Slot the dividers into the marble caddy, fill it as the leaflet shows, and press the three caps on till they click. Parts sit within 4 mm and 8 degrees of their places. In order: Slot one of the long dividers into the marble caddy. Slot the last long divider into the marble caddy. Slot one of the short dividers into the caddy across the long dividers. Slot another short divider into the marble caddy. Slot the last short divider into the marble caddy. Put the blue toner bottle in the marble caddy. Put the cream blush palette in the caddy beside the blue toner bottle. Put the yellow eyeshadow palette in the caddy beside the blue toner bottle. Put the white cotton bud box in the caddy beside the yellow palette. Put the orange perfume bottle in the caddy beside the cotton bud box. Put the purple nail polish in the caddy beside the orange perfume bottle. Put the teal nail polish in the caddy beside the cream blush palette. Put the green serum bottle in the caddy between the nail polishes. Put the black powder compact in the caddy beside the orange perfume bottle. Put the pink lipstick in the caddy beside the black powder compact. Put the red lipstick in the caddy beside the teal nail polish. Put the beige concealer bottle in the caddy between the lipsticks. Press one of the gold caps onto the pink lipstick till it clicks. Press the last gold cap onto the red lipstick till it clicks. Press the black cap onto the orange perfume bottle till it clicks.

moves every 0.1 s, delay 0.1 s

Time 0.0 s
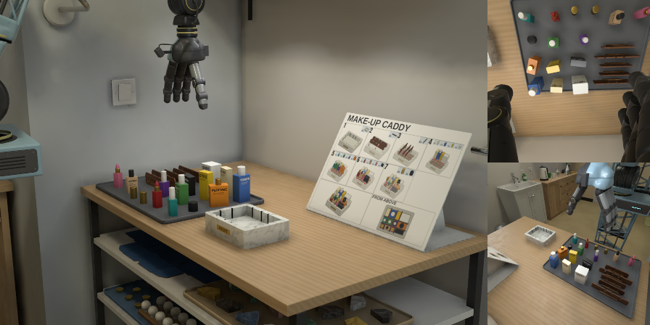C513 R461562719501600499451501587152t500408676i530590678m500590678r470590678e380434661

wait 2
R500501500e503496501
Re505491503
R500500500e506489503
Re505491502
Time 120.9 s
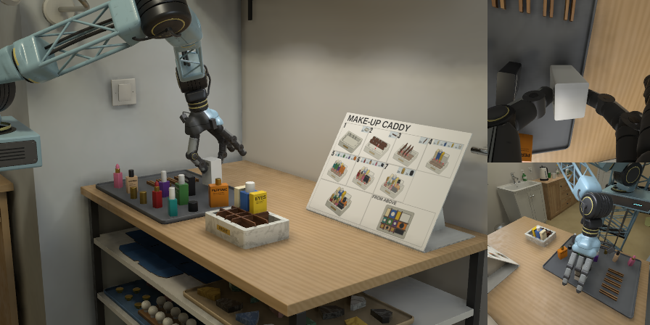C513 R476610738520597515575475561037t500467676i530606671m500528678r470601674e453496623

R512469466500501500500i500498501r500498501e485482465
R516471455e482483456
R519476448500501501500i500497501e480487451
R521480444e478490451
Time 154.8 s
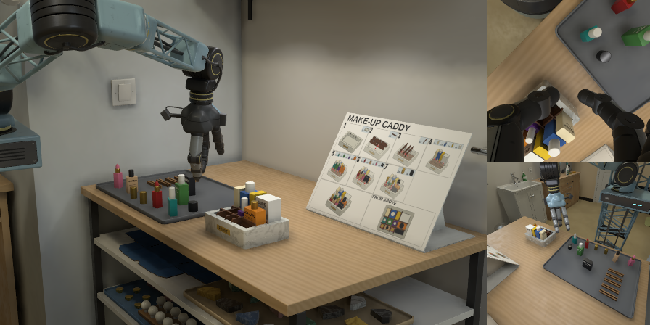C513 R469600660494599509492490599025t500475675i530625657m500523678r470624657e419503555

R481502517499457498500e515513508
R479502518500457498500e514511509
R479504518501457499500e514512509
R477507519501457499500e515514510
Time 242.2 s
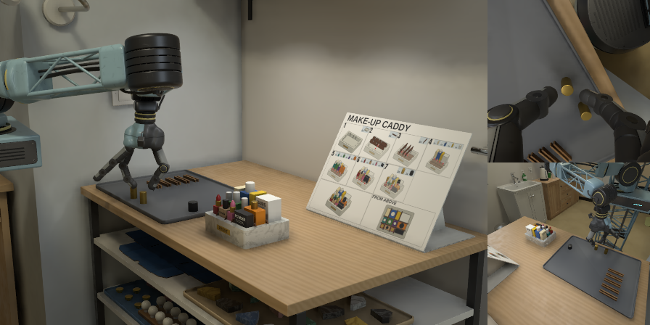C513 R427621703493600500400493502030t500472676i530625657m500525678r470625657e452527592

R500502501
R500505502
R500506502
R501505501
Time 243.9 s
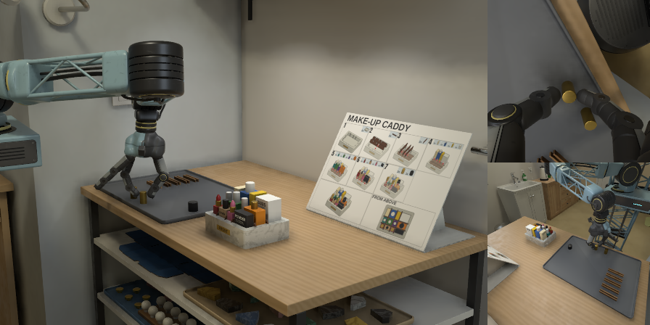C513 R427627704492600500400492502019t500478676i530625657m500520678r470625657e453531593

Rt500505500m500496500
Rt500502499i500499501m500498499
Rt500504498i500496504m500493497r500497503
R500501500i500493506r500493506
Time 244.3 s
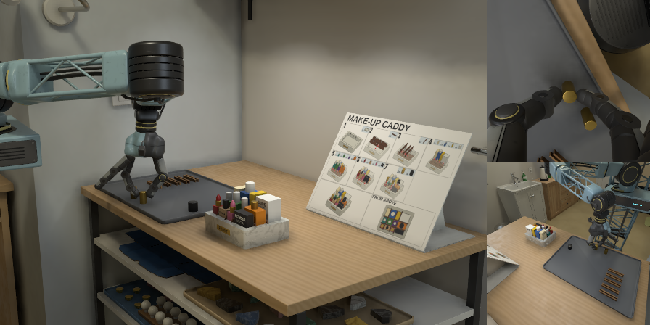C513 R427627704492600500400492502017t500479676i530624658m500520678r470624657e453531593

Rt500505498i500492507m500492498r500491507
Ri500493506m500493498r500492506
Ri500496503r500492506
Ri500497502r500492505
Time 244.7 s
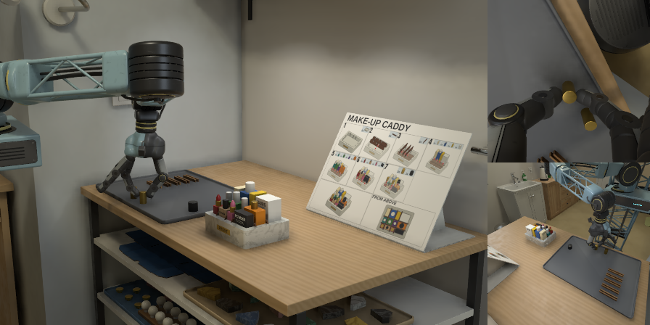C513 R427627704492600500400492502016t500480676i530615666m500519678r470615665e454531593

Rr500492505
R500498500i500497502r500494504
R500492500i500496502r500494503
R501485498500501500500
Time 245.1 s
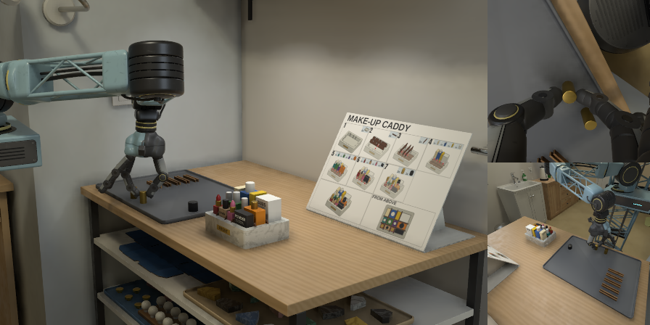C513 R427625704493600500400493502016t500480676i530610669m500519678r470605671e453530593

R505477493500502500500i500496502e493487488
R511472487500502501500i500494503e489487479
R521472477500504501500e482484468
R530475467500505500500e475483459
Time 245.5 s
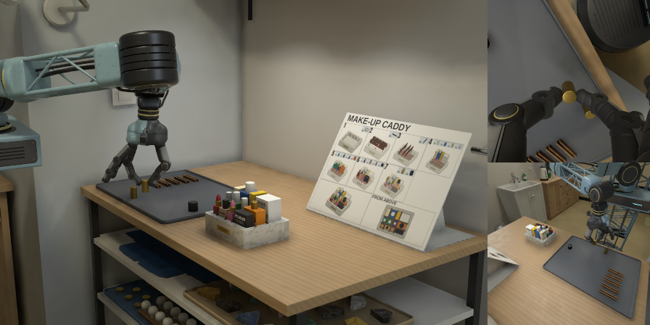C513 R432615698492600501401492506016t500480676i530605671m500519678r470603672e448523584

R536480460500506500500e472489457
R539485457500507500500e471493458
R540489456500508500500e471496461
R540490455499509500500e472496465
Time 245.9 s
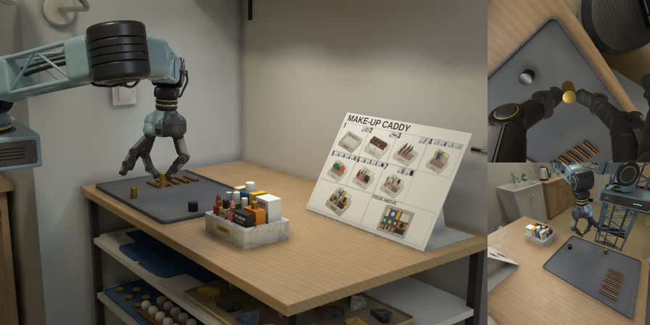C513 R451607677492600502402492518016t500480676i530603672m500519678r470603672e435520565

R541490455499509500500e473495469
R541491456500509499500e475497474
R541491456500508499500e478499478
R540491456499508499500e480497481
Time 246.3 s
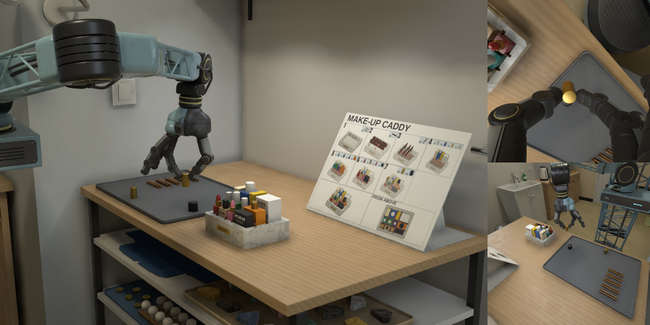C513 R469603657492600504405491530016t500480676i530603672m500519678r470603672e424519553

R540491456499508499500e483497485
R540491456499508500500e486498488
R538493459499506500500e489500490
R534497463499505499500e492501493
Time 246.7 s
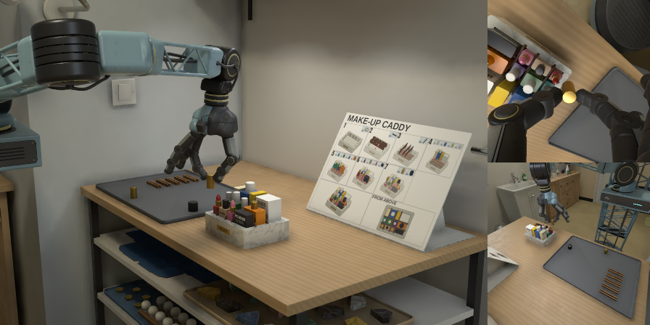C513 R484600640492600504409491539016t500480676i530603672m500519678r470603672e417519547

R528500470499504499500e495502495
R522504477499503499500e498504497
R514508486
R506510494
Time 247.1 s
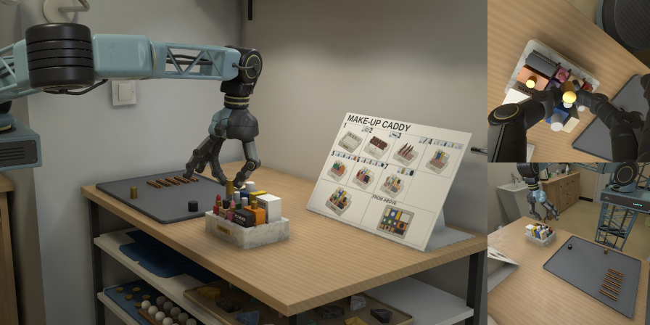C513 R493601629492600504410491544016t500480676i530603672m500519678r470603672e416521546

R501507499
hold
hold
hold
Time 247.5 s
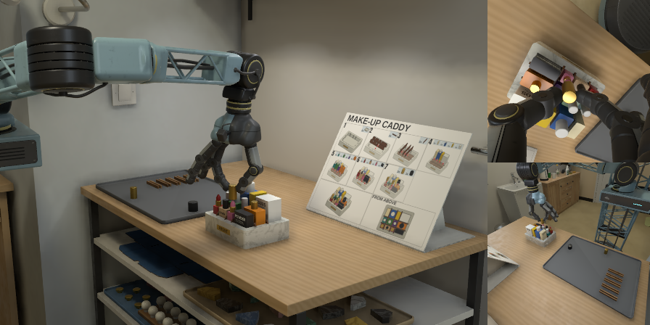C513 R494603629493600503410492543016t500480676i530603672m500519678r470603672e416522546

Rt500509497i500501500m500486495r500502499
Rt500516494m500476490r500501500
Rt500520492i500497502m500470486r500498502
Ri500494503r500494503
Ri500494503r500493503
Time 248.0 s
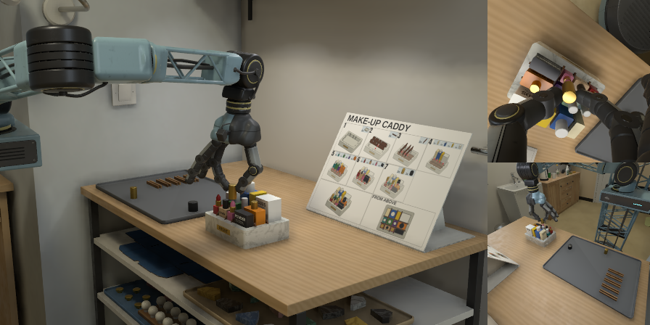C513 R494603629493600503410492544014t500481675i530603672m500518677r470603672e416522546

Ri500494503r500495502
Rr500497502
R500501501500500499500
R500503502
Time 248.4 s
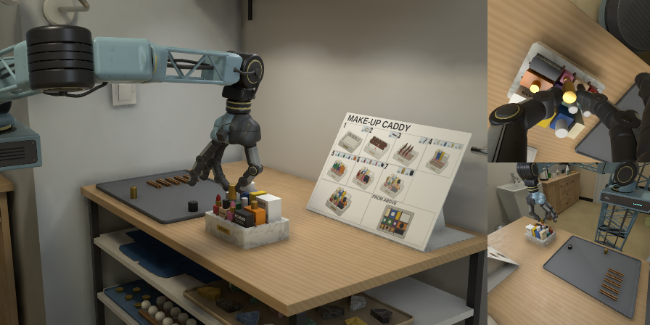C513 R494603629494600503410493543014t500481675i530596676m500518677r470597676e416522545

R500504501501501499500
R500505500
R500505499500500500500i500498501r500499500
R500505500
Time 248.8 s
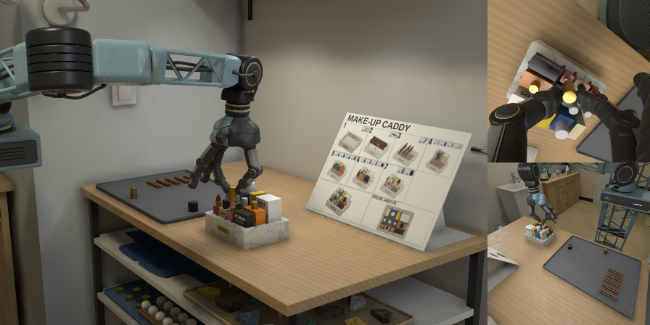C513 R494605629494600504411493544014t500481675i530596676m500518677r470596676e416523545

R500505501
R500504500
R500504500
R500505500
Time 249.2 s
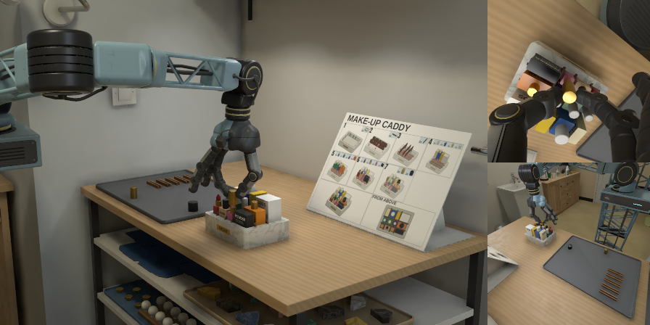C513 R494607629494600504410493544014t500481675i530595677m500518677r470595676e416523545

R500505500
R500505500e500505499
R499505501e500505499
R499505500e500505499
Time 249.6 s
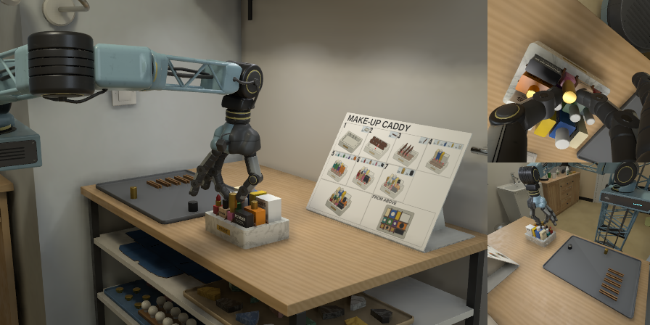C513 R494610629494600504410493544014t500481675i530595677m500518677r470595676e417525545

R500504500
R500504500
R500504500
R500504500
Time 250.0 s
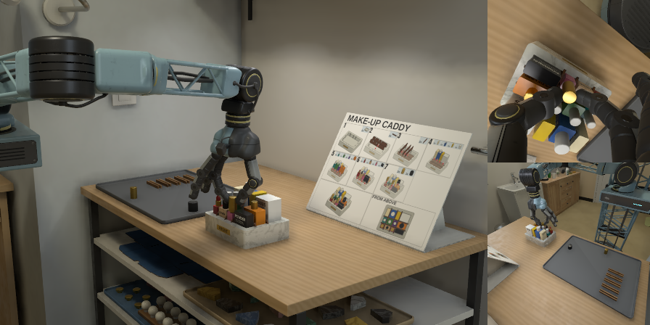C513 R494612629494600504410493544014t500481675i530595677m500518677r470595676e417526545

R500503500
R500504500
R500505500
R500506500
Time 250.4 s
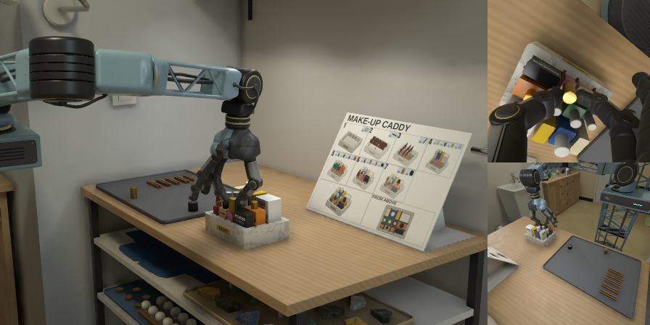C513 R494612629494600504410493544013t500481675i530595677m500518677r470595676e417526545

R500506500
R500500500
hold
hold
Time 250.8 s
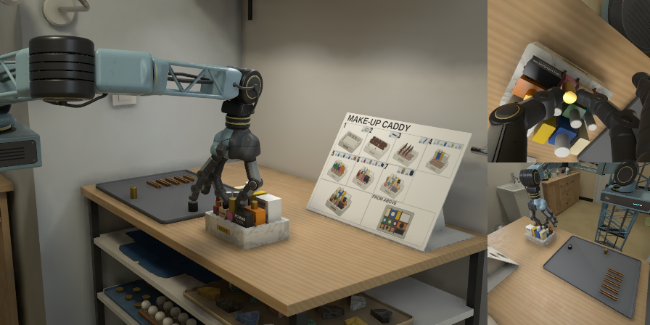C513 R494612629494600504410493544013t500482675i530595677m500518677r470595676e417526545

hold
hold
hold
R500500500
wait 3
Rt500516494m500474489
Rt500507498m500489496
Rt500499500m500500501
Rm500501500
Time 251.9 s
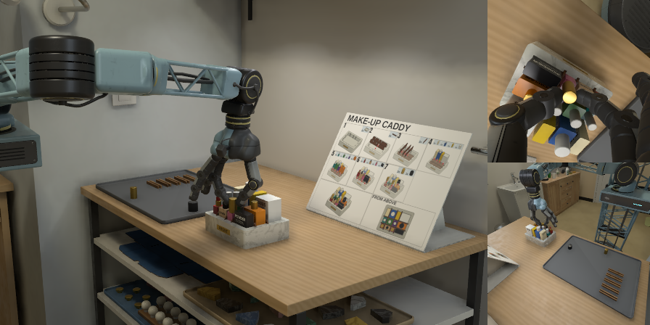C513 R494612629494600504410493544016t500480676i530595677m500520678r470595676e417526545

hold
Rt500499499m500500499
Rt500498499m500501499
Rt500497500m500502500
Rt500497500m500502500
hold
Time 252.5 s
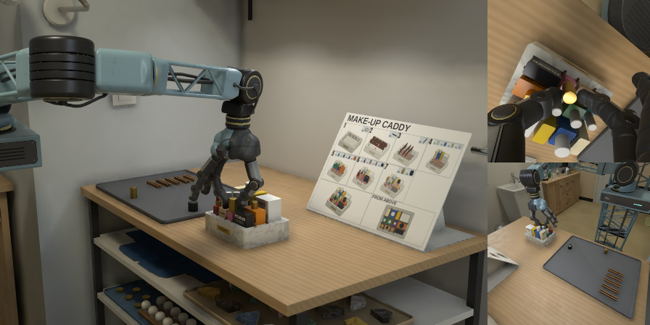C513 R494612629494600504410493544021t500478675i530595677m500522678r470595676e417526545

Rm500500499
Rm500499500
hold
Rt500498501
hold
Rt500497501m500501500
R500494500t500493501i500512493m500503500r500512494
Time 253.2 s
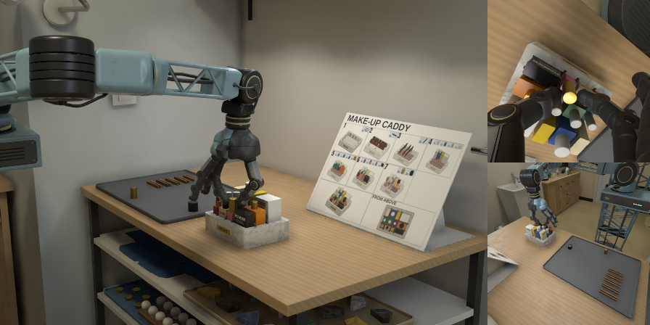C513 R494612629494600504410493544022t500477675i530595677m500522678r470595676e417526545

R500486501t500492501i500519490r500517491
R496477504t500495501i500524485m500503500r500520488e498488501
R492471509500499500500t500499500i500517488r500516489e497486501
R481474521500498500500i500510491r500514490e499485503
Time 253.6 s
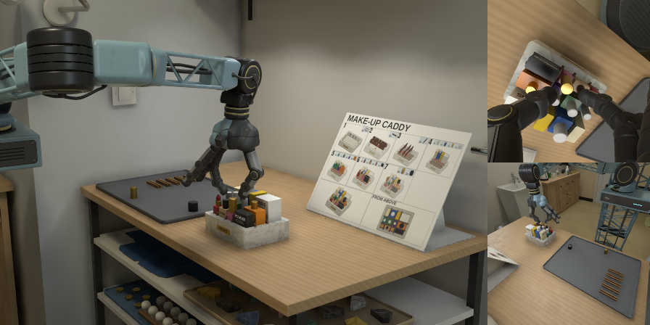C513 R492603631495600504410494543030t500471676i530616664m500525678r470614665e416521545

R470483534500497500500i500508493e503487506
R463494543500497501500r500506495e508491509
R460503546500496501500e513495513
R459509547500496501500i500503497e516499515
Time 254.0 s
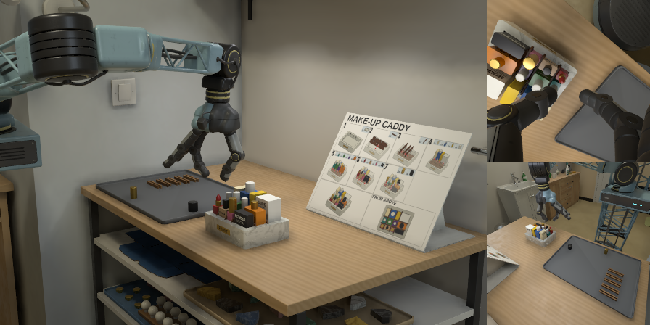C513 R477599648495600503408494539030t500472676i530620661m500525678r470624658e419516549

R458511547500496501500i500505496e519501517
R459512547500495501500e522501521
R459512547500495501500i500505496e525503525
R459512547501495501500i500504496e526505528
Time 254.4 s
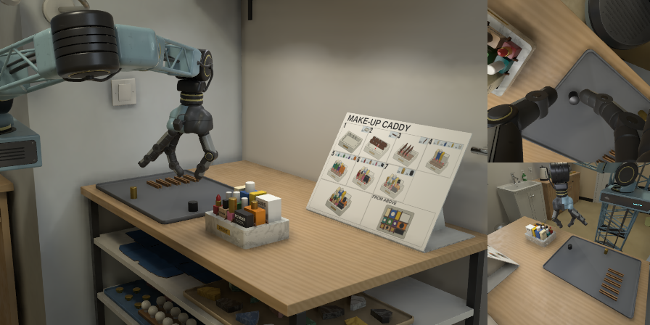C513 R457605671494600502406494532030t500472676i530623659m500525678r470624657e428516559

R459511547501495501500e527505530
R459511546501495501500e528505535
R459511547500495501500i500501499e530504540
R460511547500496501500e531506547
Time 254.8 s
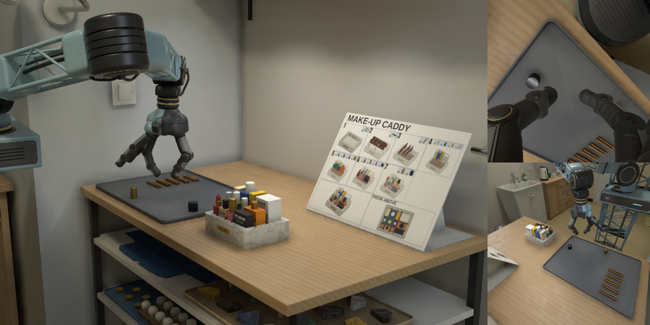C513 R442609689494600502404493526030t500472676i530625657m500525678r470624657e441517575

R460512546501496501500e529508549
R462512543501496501500e526508549
R465513540501497501500e523509548
R471514534501498501500e518511543
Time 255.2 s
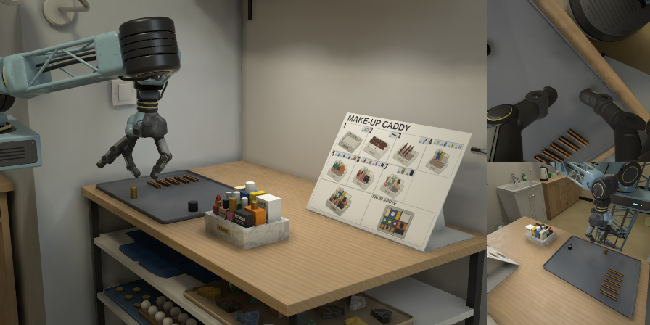C513 R425614709493600501403493521030t500472676i530625657m500525678r470624657e453520597

R477514527501498500500e514511535
R485513517
R492512509
R497508503
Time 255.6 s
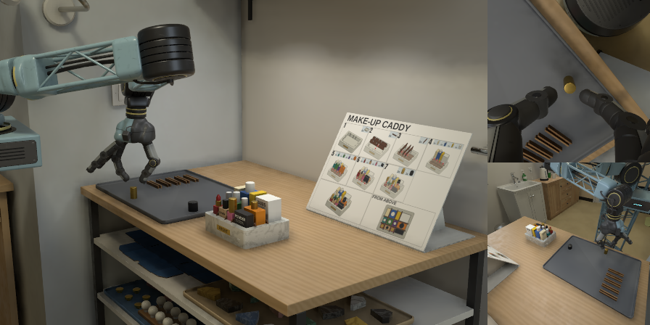C513 R418620717493600502402493519030t500472676i530625657m500525678r470624657e458523609

hold
hold
R500502500500499500500
R500505500
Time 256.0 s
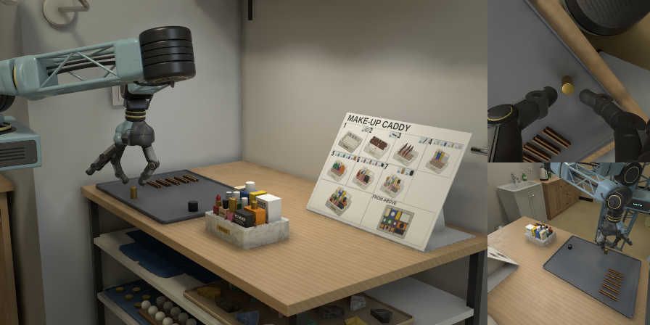C513 R418621717493600502402492519030t500472676i530625657m500525678r470624657e458524609

R500506500
R500505500
R500507500e501508501
R500511500
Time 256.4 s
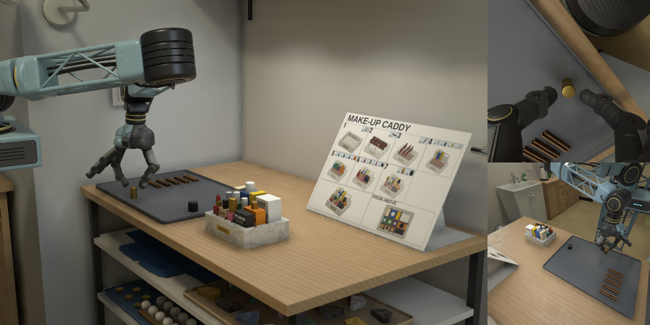C513 R418624717493600502402493518030t500472676i530625657m500525678r470624657e458526609

R500510500
R500506500
hold
hold
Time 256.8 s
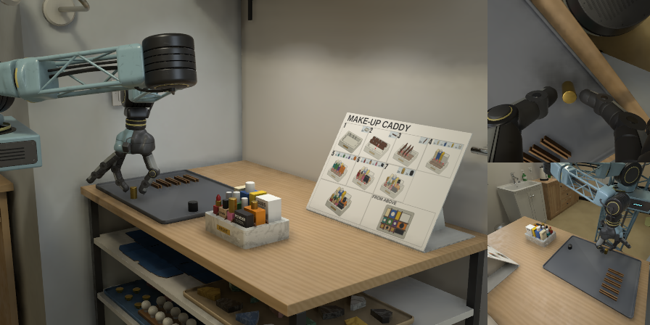C513 R418627717493600502402492518030t500472676i530625657m500525678r470624657e459528610

hold
Rt500503500m500497500
Rt500505500m500496500
hold
Rt500505500m500496500
Rt500505500m500496500
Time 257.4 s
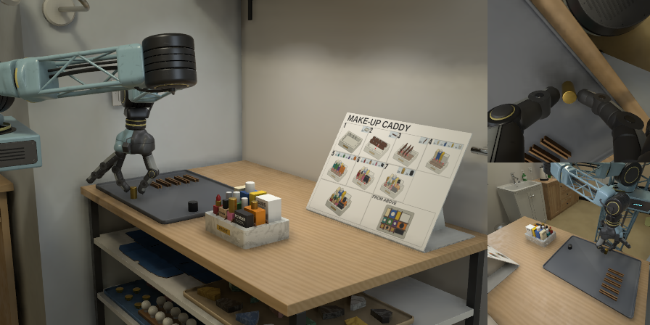C513 R418627717493600502402492518022t500476676i530625657m500521678r470624657e459528610

Rt500505500m500496500
Rt500505500m500496500
Rt500501499i500499501m500498499
Rt500503498i500494505m500493497r500495504
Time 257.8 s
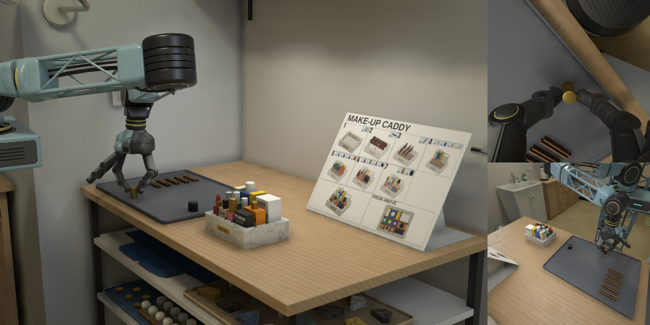C513 R418627717493600502402492518017t500479676i530624657m500520678r470624657e459528610

Ri500493506r500493506
Rt500504499i500493506m500493498r500493506
Ri500492506r500492506
Ri500492506r500492506
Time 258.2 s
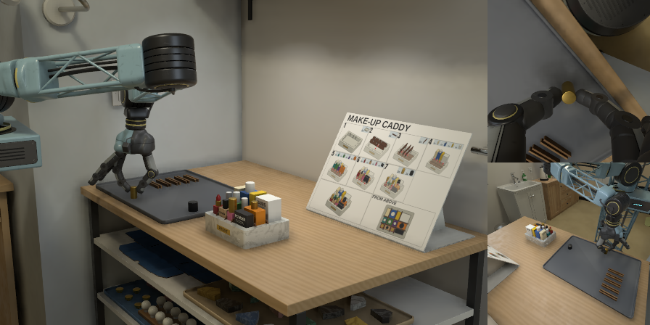C513 R418627717493600502402492518016t500479676i530615664m500518678r470615665e459528610

Ri500492506r500492506
Ri500492505r500492505
R500496500500501500500
R501490499i500496503r500498501
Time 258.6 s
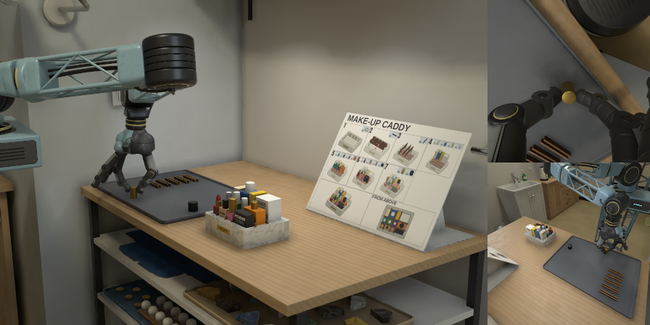C513 R418626717493600502402492519016t500479676i530606670m500519678r470606671e459527610

R505484494500503500500i500496502r500497502e496492488
R512481486500507500500e492491476
R521481476500511501500i500499500e486488463
R529482468499515501500i500499500e481486454
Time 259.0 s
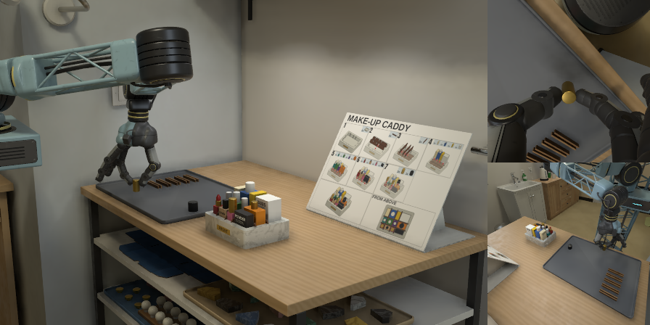C513 R423619711493600503405492529016t500479676i530603672m500519678r470604672e455523600

R534483462499520500500e476486449
R537485459500523500500e472487448
R538486458500526500500e470488450
R539487457499528500500e469488454
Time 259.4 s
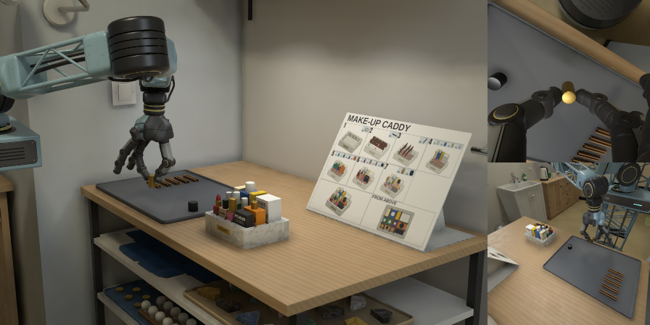C513 R439612694493600505420491559016t500479676i530602672m500519678r470604672e443517577

R539488457499529500500e469488460
R539487457499529500500e469488463
R539487457499529499500e470487468
R539487458499529499500e471488471
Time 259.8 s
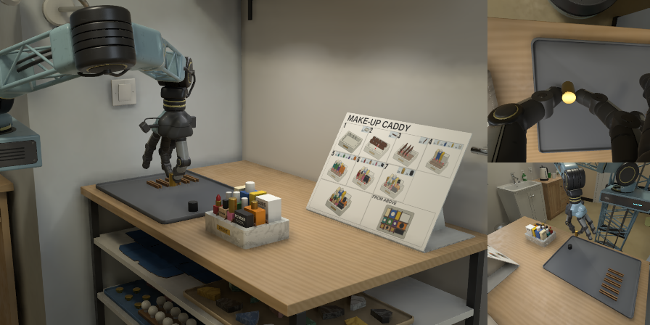C513 R456607675496600507453492588016t500479676i530602672m500519678r470604672e429512560

R539488458500528499500e473489476
R539488458499526500500e476490480
R537489459499523500500e480492485
R534492463499519499500e484494488
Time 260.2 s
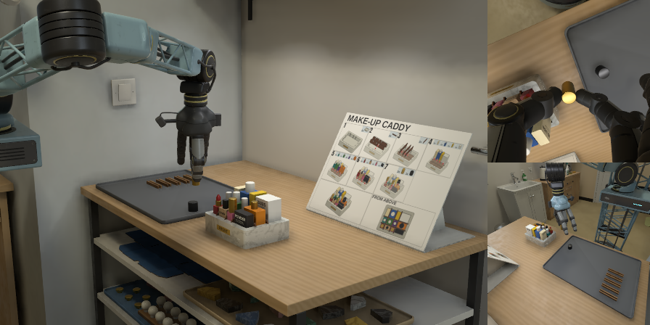C513 R473601656499600508491492599016t500479676i530602672m500519678r470604672e418509551

R529496468499515499500e488497490
R523500474500511500500e492500493
R516505482500507500500e496502496
R509508491e500504498
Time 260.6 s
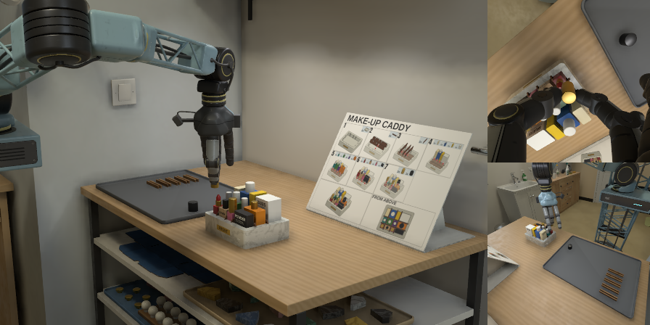C513 R483601644500600508509492599016t500479676i530602672m500519678r470604672e414509548

R504508497499501499500e501504499
hold
R499501500
hold
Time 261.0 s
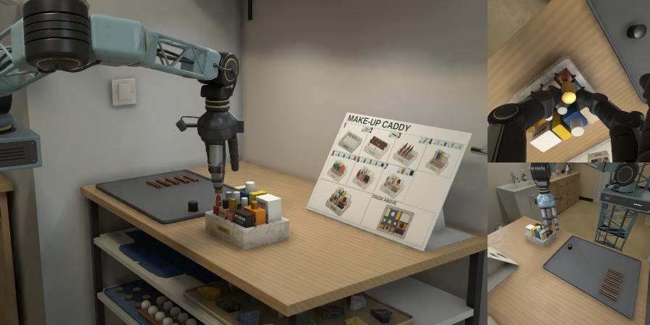C513 R484603643501600507510492599016t500479676i530602672m500519678r470604672e415510548

hold
Rt500509497i500502499m500487496r500501499
Rt500516494m500477491
Rt500520491i500498501m500471486r500499500
Ri500495503r500496502
Ri500493504m500471486r500494503
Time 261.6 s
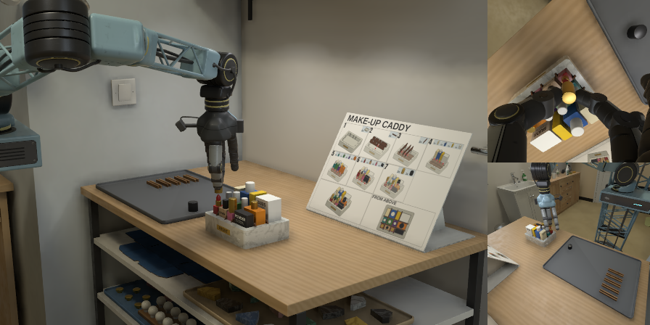C513 R484603643501600507510492599013t500481675i530602673m500518678r470603672e415510548

Rt500519492i500494503r500493503
Rr500494503
R500500499
R499501498500500499500
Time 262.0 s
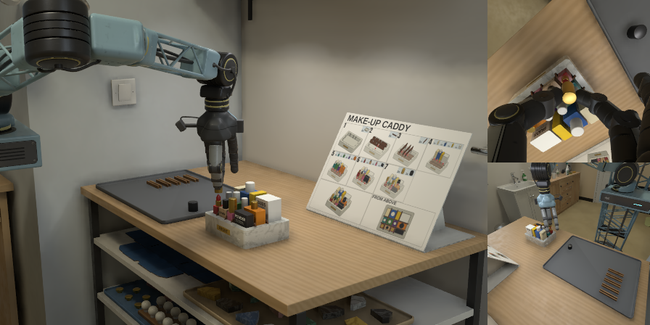C513 R484603643501600507510493599013t500481675i530596676m500518678r470596676e415510548

R499502498i500499501
R499504500
R500505500
R500505500
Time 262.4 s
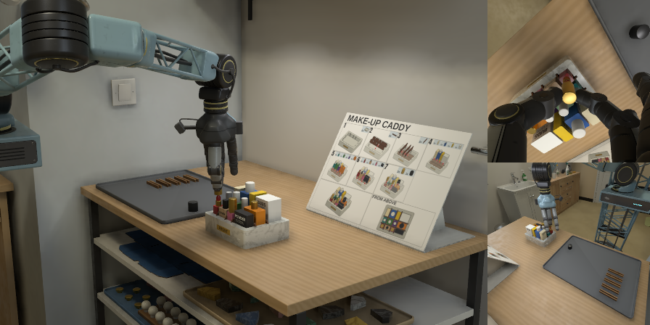C513 R484605643502600507510492599013t500481675i530595676m500518678r470595676e414510547

R500505500
R500505500
R500505500
R499504500
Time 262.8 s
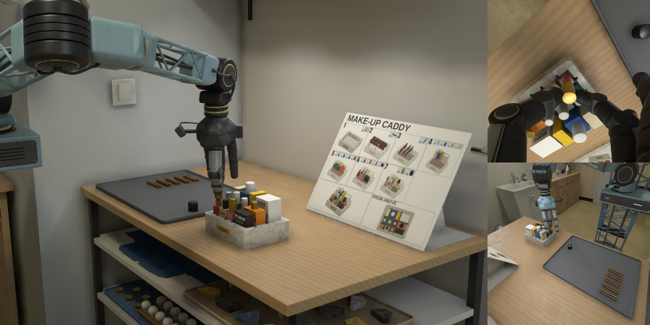C513 R484608643502600507510492599013t500481675i530595676m500518678r470595676e415511547

R500504500
R500505500
R500505500
R500504501e500507497
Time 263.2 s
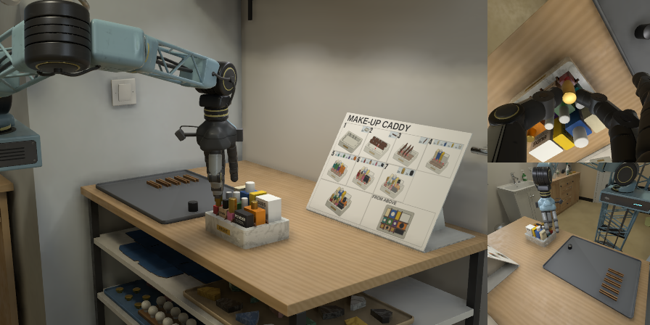C513 R484610642502600507510492599013t500481675i530595676m500518678r470595676e415512547

R500504501e501507498
R500505500e500504498
R500505500e500502499
R499504500e500503499
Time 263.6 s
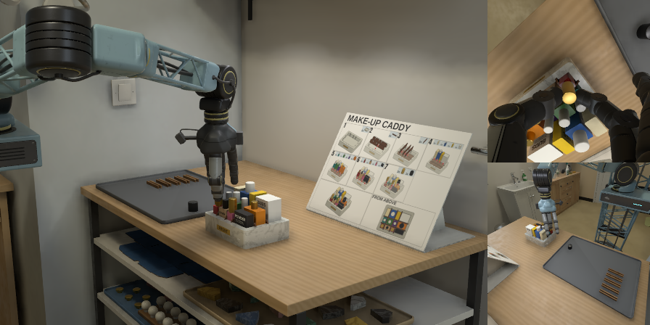C513 R484611643502600508510492599013t500481675i530595676m500518678r470595676e415514547

R500503500e500502499
R500503500
R500504500
R500505500
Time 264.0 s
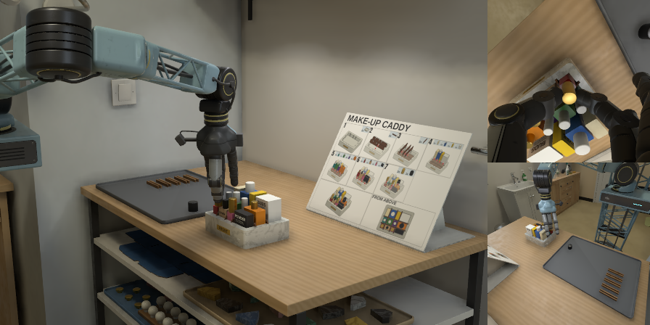C513 R484612642502600508510492599013t500481675i530595676m500518677r470595676e416515547

hold
R499505500
R499505500
R500500500
